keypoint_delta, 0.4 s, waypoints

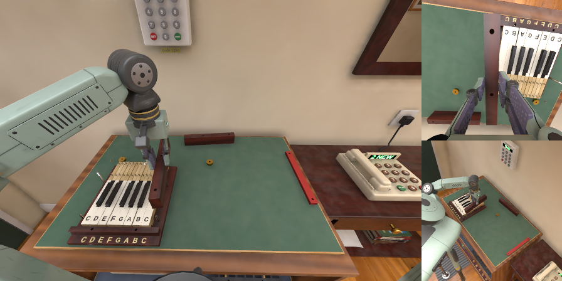R -148 341 326, 0 100 1, -99 0 -10, 27. Base. Camera 517, 0 64 77, 100 0 0

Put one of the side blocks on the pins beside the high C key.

R495512486475501492527501502 B500500500
